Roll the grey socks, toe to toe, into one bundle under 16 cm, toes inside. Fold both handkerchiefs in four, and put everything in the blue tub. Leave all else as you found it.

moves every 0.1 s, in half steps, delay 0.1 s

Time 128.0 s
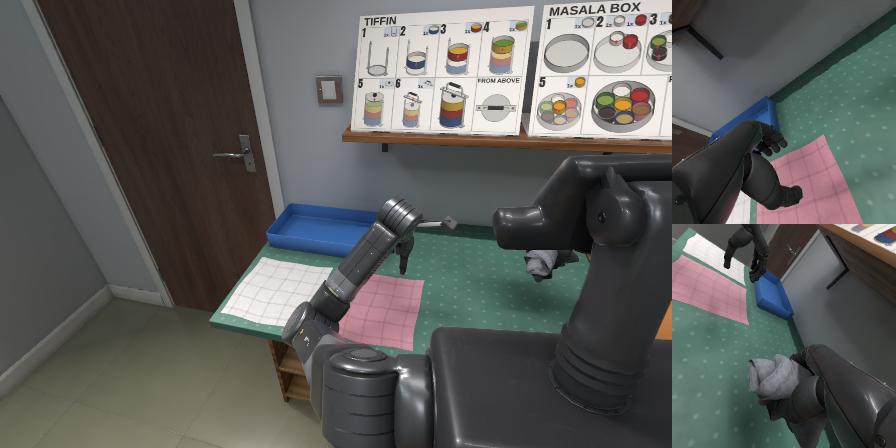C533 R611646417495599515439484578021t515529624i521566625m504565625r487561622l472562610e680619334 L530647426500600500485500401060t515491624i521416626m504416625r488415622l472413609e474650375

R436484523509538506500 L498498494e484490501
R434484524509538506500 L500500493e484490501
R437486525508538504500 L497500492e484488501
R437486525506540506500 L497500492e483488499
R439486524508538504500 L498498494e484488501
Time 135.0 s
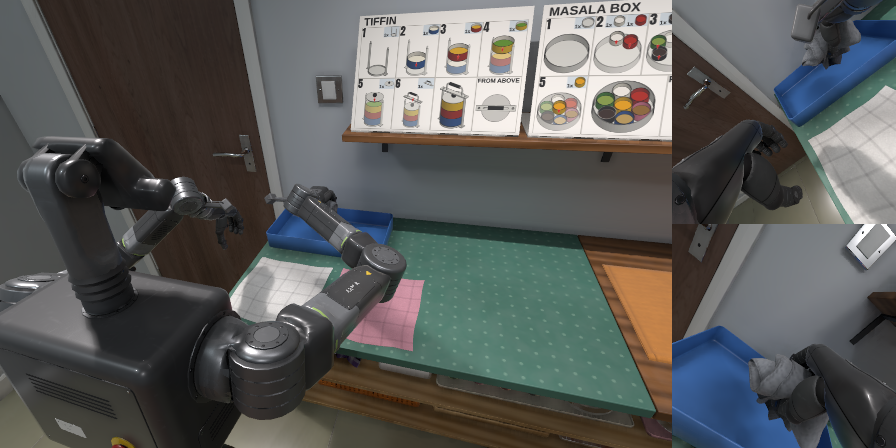C533 R475649495511592538524461589021t515530624i521566625m504565625r487560622l472561610e511625390 L411648462500600500468500405060t515491624i521416626m504416625r488415622l472413609e339643426

R524564568504506499500
R518578548
R510582529498502501500
R508574519498502501500
R504558509498502501500
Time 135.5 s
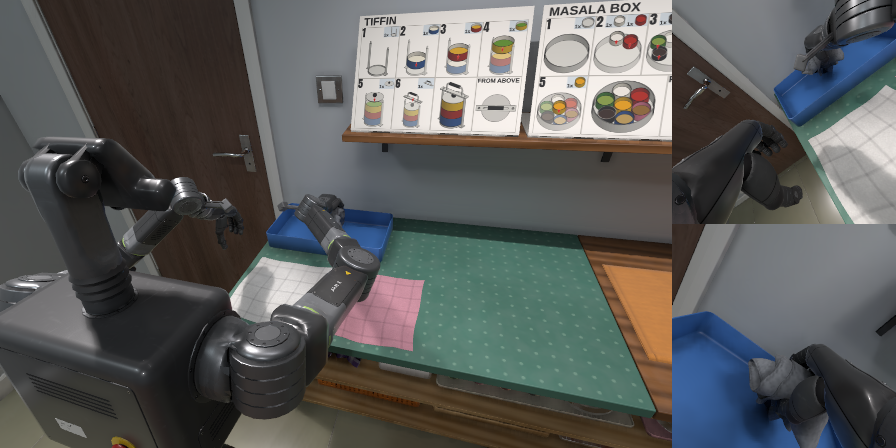C533 R480666509512592538527460588021t515530624i521566625m504565625r487560622l472561610e499630395 L411648462500600499468500405060t515491624i521416626m504416625r488415622l472413609e339644426

R504544507
R504526502
R502508499500500500500
hold
R501496497
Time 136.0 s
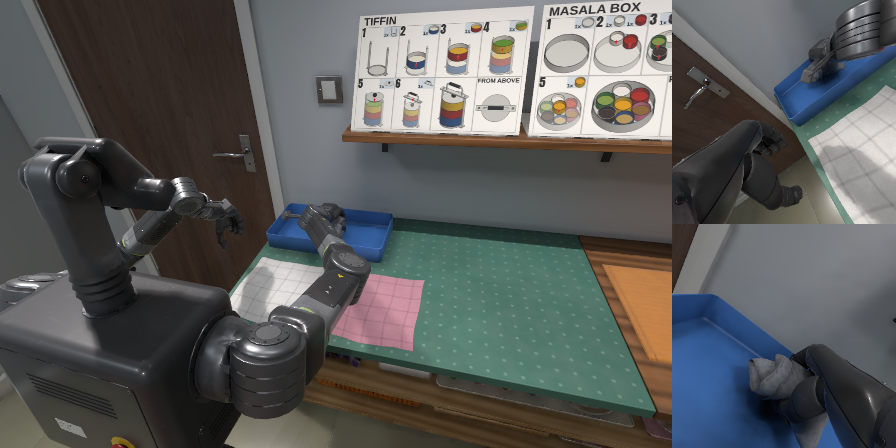C533 R480674511512592537528461588021t515530624i521566625m504565625r487560622l472561610e493633396 L411648462500600499468500405060t515491624i521416626m504416625r488415622l472413609e339644426

hold
hold
hold
hold
Rt500499500i500501500m500501500r500502500l500502500 Lt500502500i500498500m500498500r500498500l501499500
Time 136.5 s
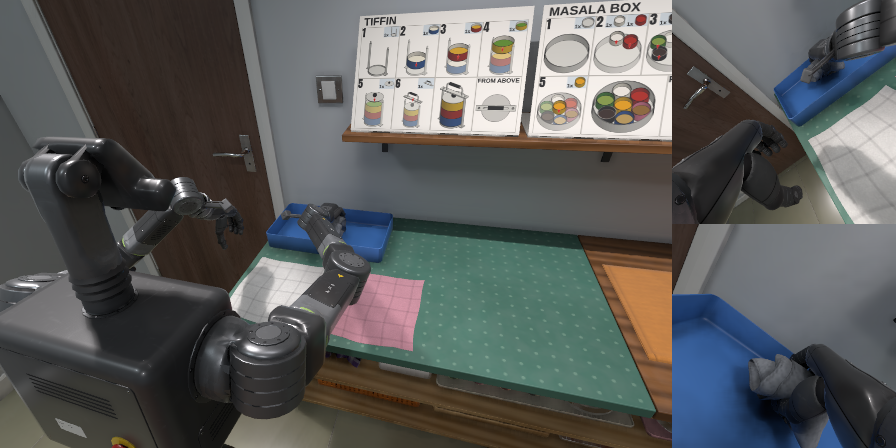C533 R481674511512592537528461588021t515530624i521566625m504565625r487560622l472561610e493633396 L411648462500600499468500405060t515491624i521416626m504416625r488415622l472413609e339644426

R501496497t500490501i500509501m500510501r500512501l500512502 L501496497e492488503
R501494497t500481501i500518501m500518501r500521500l500520501 L501494497t500502500i500498500m500498500e489480505
Rt500480500i500518500m500518500r500523499l500521500 Ll500498500e487480506
R501494497t500486499m500513499l501513498 L501496497
Rl501508498 L502496499
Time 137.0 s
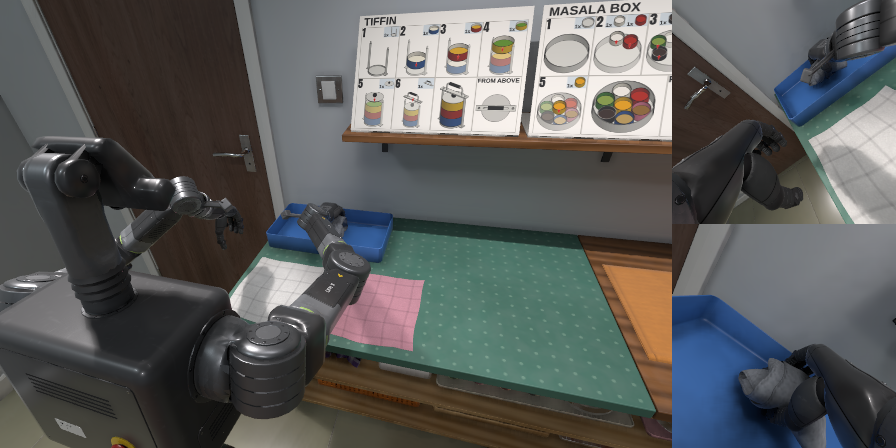C533 R480674511512592537528461588058t515511625i521584626m504583626r487583622l472584611e493633396 L411647462500600500468500405064t515493624i521413626m504413625r488413622l473411609e337641426

R501494497 L502494499
R501490497e502490503 L502500496
R501472497l499505499e507482503 L512526492
R501446494 L521552488
R498416489l499503499 L523558487
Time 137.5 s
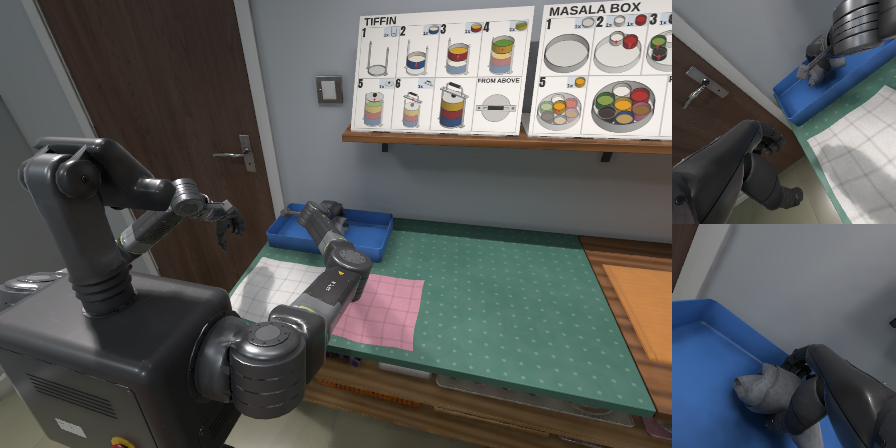C533 R480671511512592537528461588066t515506624i521586626m504587625r487587622l473588610e494631396 L412650462500600499468499405065t515493624i521413626m504413625r488413622l472410609e337641426

R500396481498500501500 L518546488
R496400457497500502500t500501500 L515534490
R496424428492500503500e561474476 L513528491
R495460402488500503500e571492462 L511520495
R495486388486500504500e571504455 L508514494
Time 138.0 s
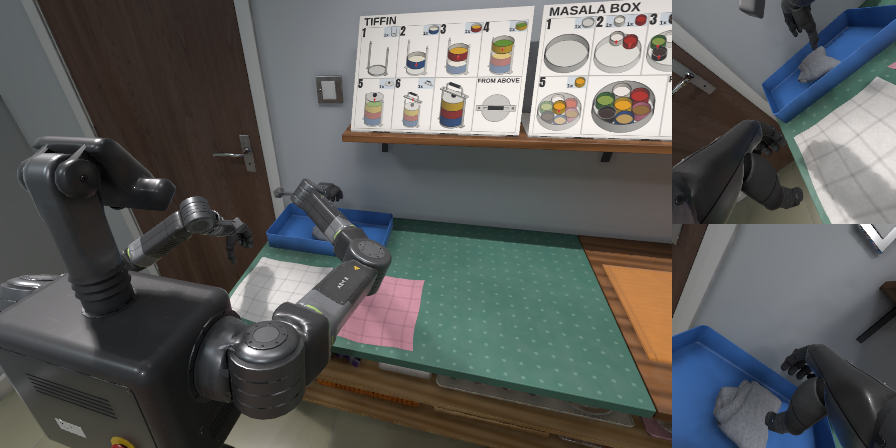C533 R479650501511593535528463589065t515507624i521587626m504587625r487587622l472589609e504624394 L416661460500600499468500405065t515493624i521413626m504413625r488413622l472410609e338647423

R494506379484500506500e566514451 L505512497500498500500
R494508379484500506500e559512451 L505510497
R496508378483500504500e555510452 L505510497
R493510377483500504500e548510454 L506510494
R493514380482500505500e542510455 L507510496
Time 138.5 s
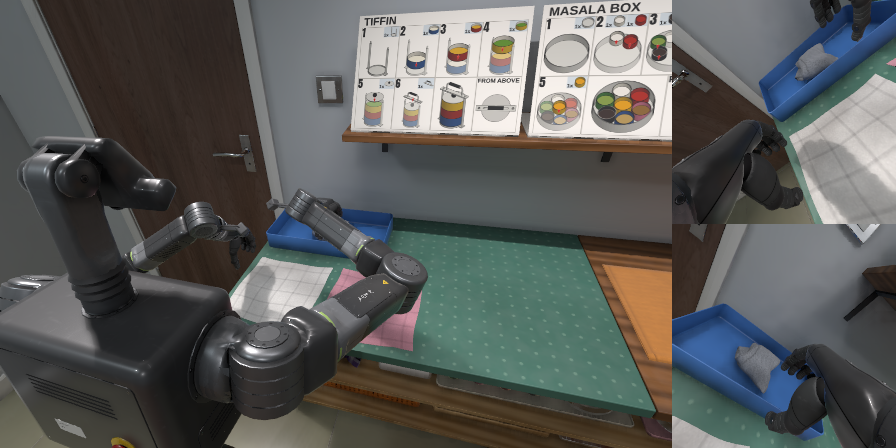C533 R478651472508597524530475592065t515507624i521587626m504587625r487587622l472589609e520626382 L417664459500600499469499405065t515493624i521413626m504413625r488413622l472410609e339649422

R488522383480500506500e536512457 L507512496
R481542400480500506500e523520466 L507520496
R474564417478500507500e511528476 L508526494
R472576439478500507500 L510526493
R471572459482500505500 L508522494503500501500
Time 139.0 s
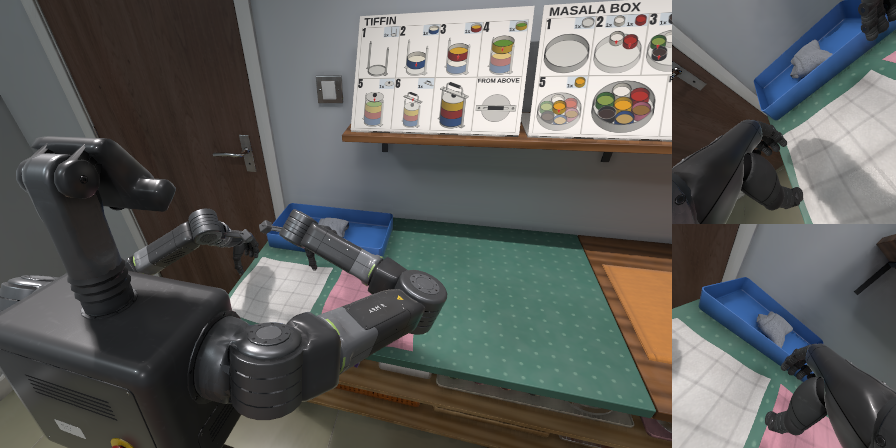C533 R474661447503600509530490595065t515507624i521587626m504587625r487587622l472589609e528630373 L419669458500600499469499405065t515493624i521413626m504413625r488413622l472410609e340651421

R475562473486500504500 L507516496
R480546480491500504500 L504512495
R491524489 L503506498
R497508495
R499500498
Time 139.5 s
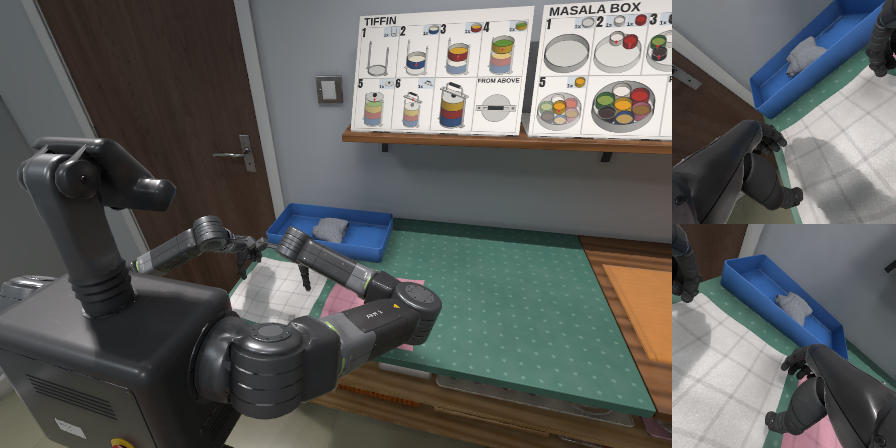C533 R469672442500600501530499595065t515507624i521587626m504587625r487587622l472589609e526637372 L421673458500600500469500405065t515493624i521413626m504413625r488413622l472410609e340653420

hold
hold
R499516498500502500500 L501514497
R499534498 L501532497
R498542497 L498540497
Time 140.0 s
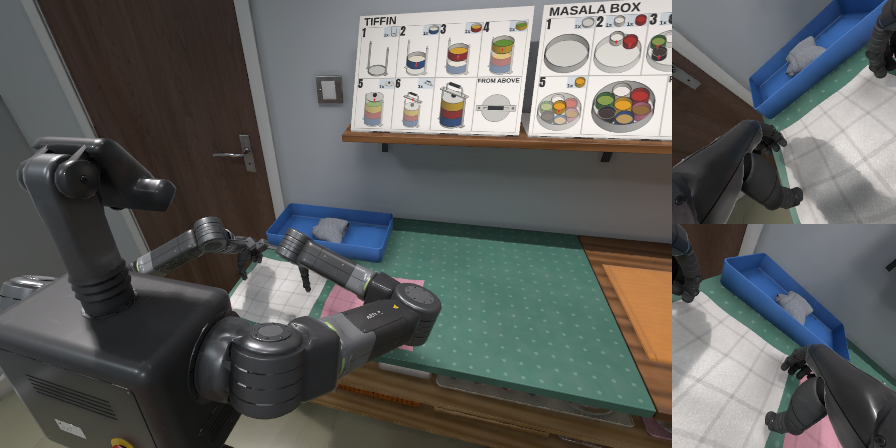C533 R469675442500600500531500595065t515507624i521587626m504587625r487587622l472589609e526637372 L421675458500600500469500405065t515493624i521413626m504413625r488413622l472410609e340653420

R498534497 L499532498
R499518498 L499518498
R501506497500502500500
hold
hold
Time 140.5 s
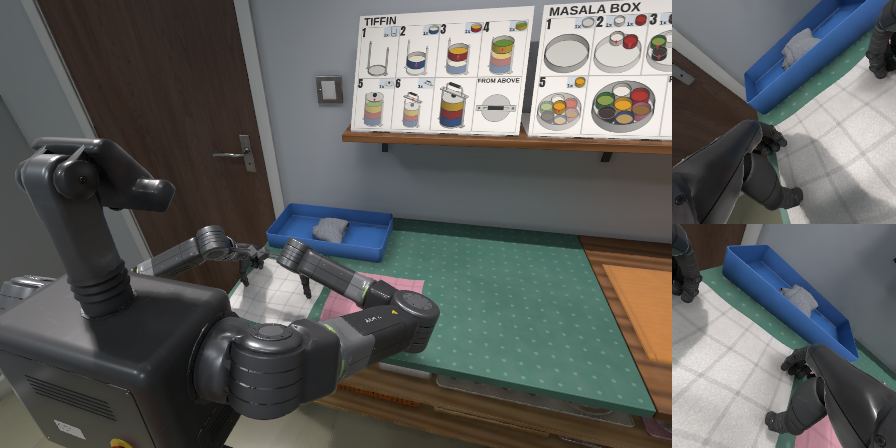C533 R469680442500600501532499595065t515507624i521587626m504587625r487587622l472589609e525640370 L421680458500600501469501405065t515493624i521413626m504413625r488413622l472410609e339656418

Rt501500501
Rt501506501i500496500m499495501r500495500l500495500 Lt500495500i500504500m500505500r500505500l500504500
R499506496499500498500 L499504496
Rt500504500i500495500r500495500l500495500 Li500504500r500505500l500504500
R499506496500500500500i500495500m500499500r500495500l500495500 L499504496500500500500t500495500i500504500m500505500r500505500l500504500
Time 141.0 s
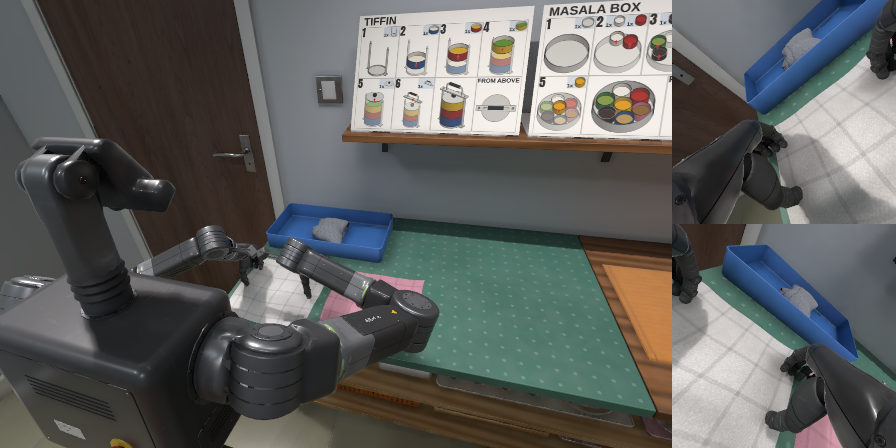C533 R469680442500600501532499595062t514508625i521583626m504587626r487583622l472584609e525640371 L421680458500600501469501405061t515492624i521416626m504415625r488417622l473415609e339656418

R499506496500500500500i500495500r500495500l500495500 Li500505500r500505500l500505500
Rt501499500i500495500r500495500l500495500 Li500505500m500505500r500505500l500504500
Ri500495500m500499500r500495500l500495500 Lt501495500i500505500m500505500r500505500l500504500
R501506497i500495500r500495500l500495500 Li500505500r500505500l500504500
Ri500494500r500495500l500495500 Lt501494500i500505500m500505500r500505500l500504500
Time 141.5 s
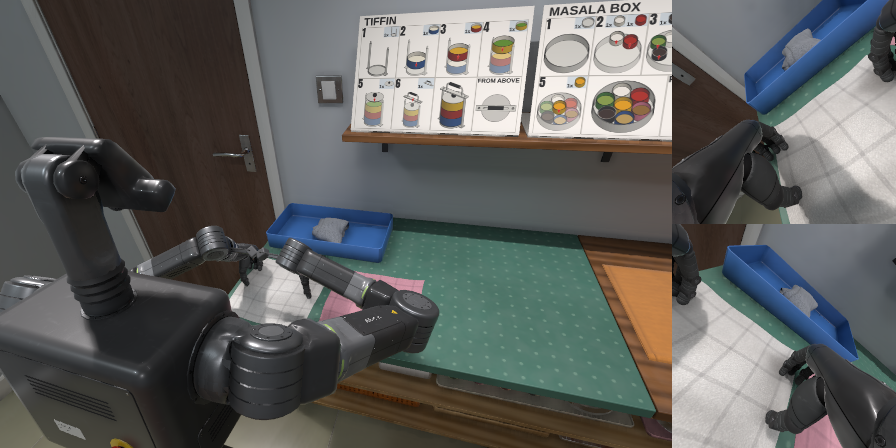C533 R469680442501600501532499595058t514508624i521575626m504587625r487575622l472577609e525640371 L421680457500600501469501405056t514491624i521422626m504418625r488425622l473421609e339656417

Ri500494500r500495500l500495500 L498504497i500506500m500505500r500506500l500504500
Ri500494500r500495500l500495500 L498504497500500500500t501494500m500505500r500506500l500504500
R499506496502500499500i500494500r500495500l500495500 Lt500494500i500507500m500505500r500506500l500504500
Ri500494500r500495500l500495500 L498504497502500499500t500494500m500505500r500506500l500505500
Ri500493500r500495500l500495500 Li500507499m500505500r500506500l500505500
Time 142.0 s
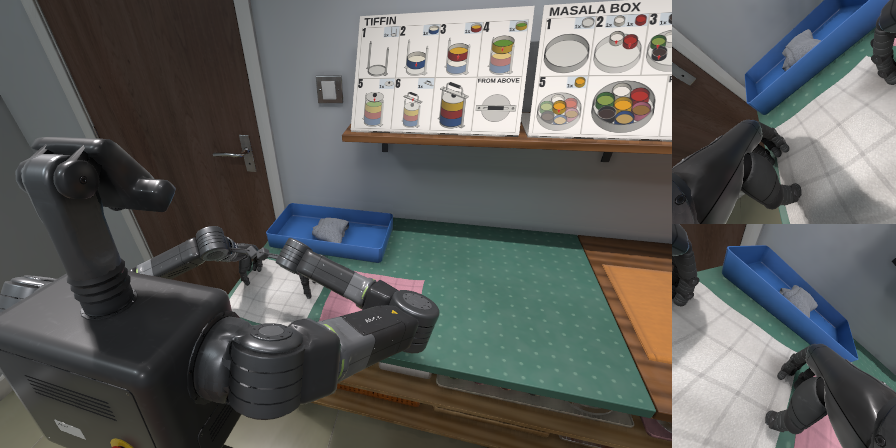C533 R469680442501600502532498595054t514508624i521567626m504587626r487567622l472569609e525640371 L421680457501600501469502405048t515488624i521425626m504425625r488434622l473428609e339656417

Ri500494500m500501500r500495500l500495500 Lt501494500i500508499m500505500r500506500l500505500
Ri500493500r500495500l501495500 Lt501493500i500507500m500505500r500506500l500505500
Ri500492499r500495500l501495500 Lm500505500r500506500l500505500
Rt500504500i500496499m500499500r500503500l500502500 Lt501498500i500505500m500505500r500506500l500505500
Rt501511499i500493497m500497499r500507500l500508500 Li500506500m500505500r500506500l500505500
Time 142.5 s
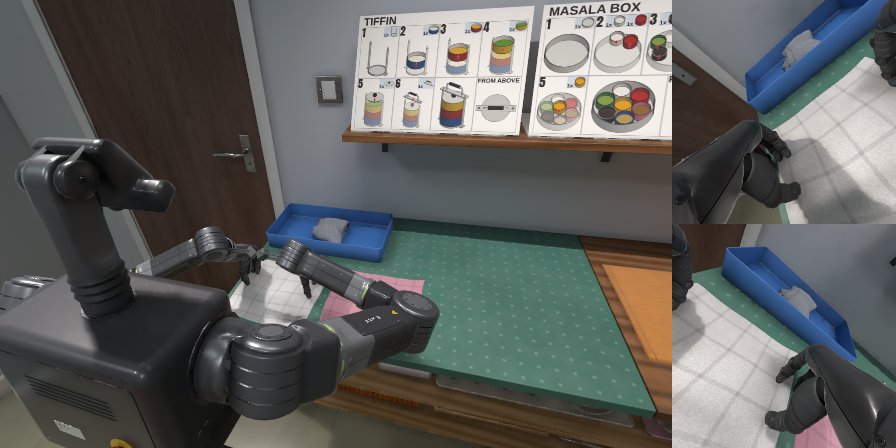C533 R469679442501600503532497595052t515507625i521562627m504587626r487560622l473561609e525641370 L421680457501600501469502405037t514486625i521436626m504433625r488443622l472436609e339656417

Rt501518498i499490496m500495499 Li500506500m500505500r500506499l500505500
Rt502522498i499490497m500494500r500502500l500503500 Li500506500m500505500r500506499l500506500
R503504501t502521498i500492498m500494500r500498500l500499500 L499504498i500508499m500505500r500505500l500506500
Rt501502500i501505502m500499500l500498500 L499502498i500509499m500505500l500506500
Ri501502503m500495501r500495500l500495500 Lt500498500i500504499m500505500l500506500
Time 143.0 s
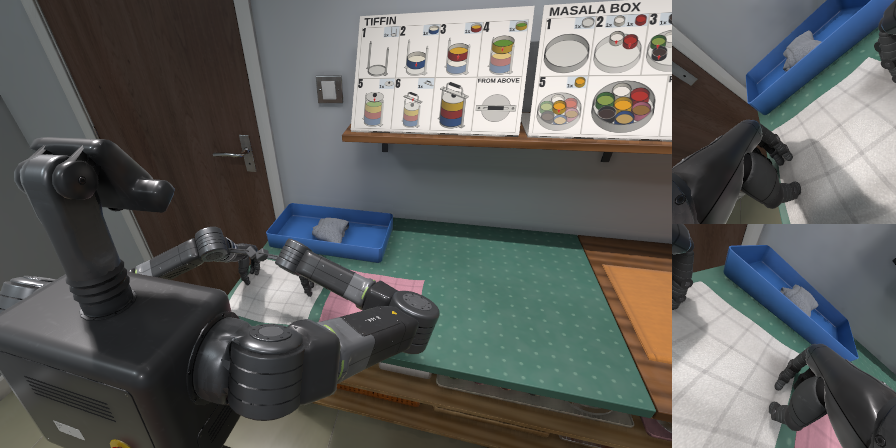C533 R469680441501600501531499595028t515521624i521549622m504580625r487565622l472568609e525641370 L421680457502600502469503405029t515486625i521442627m504441625r488452622l472444609e339656417

Rr500495500l500495500 Lm500505500l500506500
Ri500496500m500495500r500495500l500495500 Lm500506500
Ri500495499m500494500r500495500l500495500 Lm500506500
R499498498r500495500l500495500 L499498498t500494500i500501500m500502500r500498500l501500500
Rm500495500r500495500l500494500 Lt500487499i500504499m501502499r500499500
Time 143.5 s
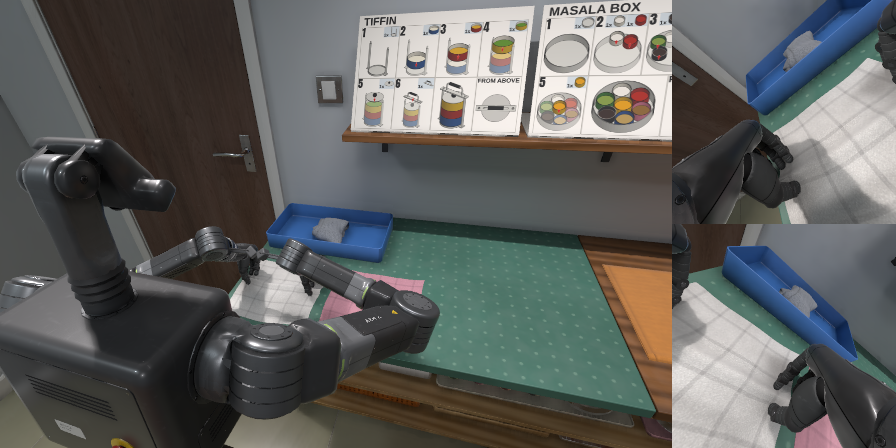C533 R469680442501600502532498595029t515518624i521549625m504575626r487558622l472560609e525641370 L421679458501600502469503405023t515484625i521445626m503447626r488453622l472451610e339656417

Rm500494500r500494500l500494500 Li500505499m501502499r500500499
Rm500494500r500494500l500494500 Lt500491499i500504499m500503499r500501500
Rm500494500r500494500l500494500 Lt500495499i500504499m500503499
Rm500494500r500495500l501495500 Lt500495499i500504499m500503499
Rm500494500 Lt501489498i499506499m500504499
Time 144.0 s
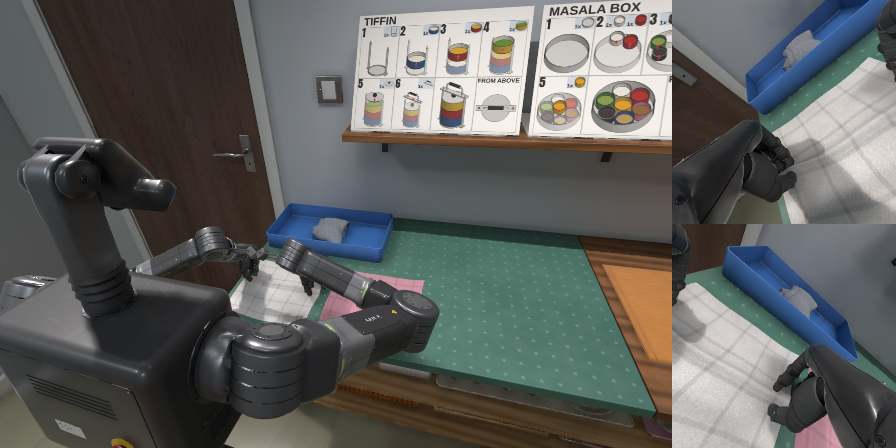C533 R469679442501600502532498595026t515517624i521547625m504568626r487550622l472552610e525640371 L421680457501600502469502405006t515471624i521450624m504450625r488453622l473451610e339656417

Rm500493499 Lt500500501i500497501m500500501
R501498497i500501500m500493499 Lt500498501i500501500m500502501
Rm500494499 Lt500497501
Ri500502501m500495500 Lt500495501
R500496500i500502501m500495500 Lt500494500
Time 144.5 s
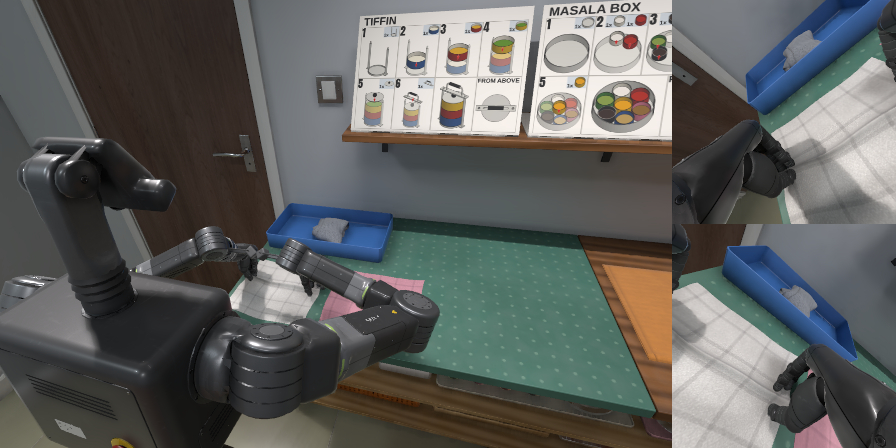C533 R469679442501600502532498595021t515517624i521547624m504559625r487547622l473549609e525640370 L421679457501600502469502405000t515468624i521453624m504453626r488453622l473451610e339656417

Rm500495500
Ri500501500m500495500 Lt501490497i500504498m500503498
R499498498m500495500 Lt501484495i499508497m500505497
Rt500514499i499498499m500499499r500504500l500504500 Lt502479493i499510496m501506497
Rt500507501i500503501m500499500 Lm501506497
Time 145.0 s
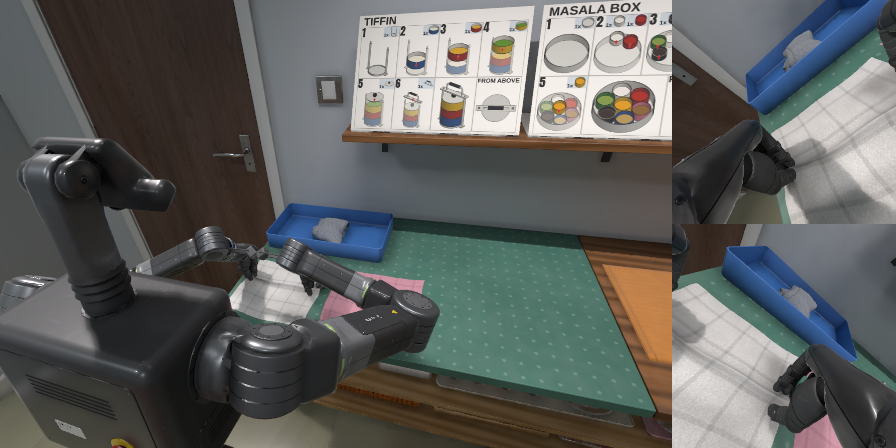C533 R469679442501600502532498595017t515517624i521546624m504550625r487547622l473549609e525640371 L421679457501600502469502405000t515467625i521453624m503452626r488453622l473451610e339656417

Rt500510500
Rt500508501i501502501m500496501r500498500l500498500 Li497509496
Rt500509500m500496500
Rt500508500l500497500
Rt500508500
